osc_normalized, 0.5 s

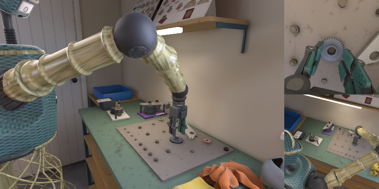R 773 -311 68, 0 1 -100, 100 -3 0, 46. Base. Camera 236 -998 499, 42 87 -26, 90 -43 0

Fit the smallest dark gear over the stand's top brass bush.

[0.001, 0.006, -0.182, 0.000, 0.000, 0.000, 0.19, 0.000, 0.000, 0.000]
